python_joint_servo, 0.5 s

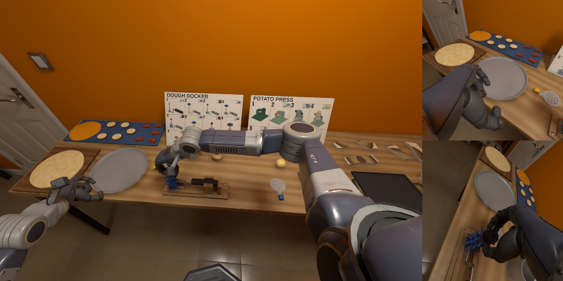R joints 17 76 -95 82 70 -47 10, 500 73 140, 0 -1 -100, 50 86 -1, 35, tips 15 22 125, 24 72 126, 7 72 125, -10 40 66, -22 40 59. L joints 104 51 -100 116 41 -48 64, 465 314 170, 37 -49 -79, -81 -59 -1, 29, tips 16 -16 107, 16 -77 107, 6 -44 74, -10 -40 66, -22 -39 60. Torso joints 692. Base. Head -12 46. Camera 112 -15 695, 68 -15 -72, -21 -98 0
right.servo_j([0.294, 1.324, -1.662, 1.435, 1.228, -0.818, 0.168])
right.gripper.move(0.035)
right.move_thumb(0.015, 0.022, 0.125)
right.move_index(0.024, 0.072, 0.126)
right.move_middle(0.007, 0.072, 0.125)
right.move_ring(-0.010, 0.040, 0.066)
right.move_little(-0.022, 0.040, 0.059)
left.servo_j([1.819, 0.891, -1.745, 2.018, 0.721, -0.838, 1.113])
left.gripper.move(0.029)
left.move_thumb(0.016, -0.016, 0.107)
left.move_index(0.016, -0.077, 0.107)
left.move_middle(0.006, -0.044, 0.074)
left.move_ring(-0.010, -0.040, 0.066)
left.move_little(-0.022, -0.039, 0.060)
torso.move(0.692)
base.move(0.000, 0.000, 0.000)
head.move(-0.213, 0.798)

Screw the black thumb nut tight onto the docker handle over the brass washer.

right.servo_j([0.161, 1.274, -1.466, 1.033, 1.819, -1.148, -1.077])
right.move_thumb(0.015, 0.023, 0.125)
right.move_index(0.024, 0.071, 0.126)
right.move_little(-0.021, 0.039, 0.060)
left.servo_j([1.819, 0.891, -1.744, 2.018, 0.722, -0.839, 1.112])
left.move_middle(0.006, -0.044, 0.073)
left.move_little(-0.021, -0.039, 0.059)
